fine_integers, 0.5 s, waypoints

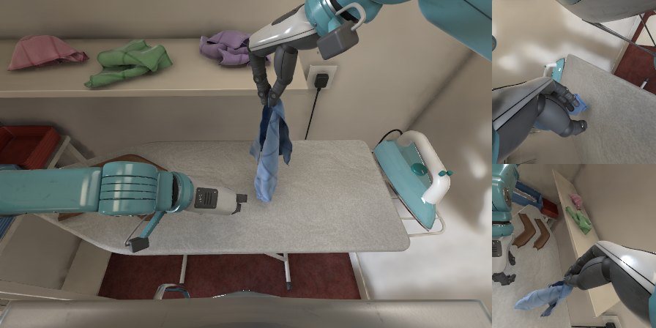R 410 -38 1228, 0 0 -100, 66 75 0, 0, tips 15 40 125, 21 49 125, 5 49 127. L 327 54 1013, 48 0 -88, 8 100 4, 31, tips 15 -24 124, 21 -70 126, 4 -70 125. Base. Head 0 54. Camera 110 0 1457, 58 0 -81, 0 -100 0
41012,-3828,122779,-11027,-29376,5,0,1458,4028,12507,2089,4898,12522,531,4866,12682,32698,5440,101254,1209,26367,261,3130,1507,-2363,12402,2103,-6999,12566,403,-6988,12526,0,0,0,-10,9497

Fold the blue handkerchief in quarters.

41088,-3793,122803,-11103,-29362,5,0,1881,7387,10843,1862,2945,11529,489,3553,11905,32691,5388,101245,1234,26357,245,3285,1519,-2339,12404,2068,-7054,12532,401,-6994,12522,-11,69,4,-4,9495
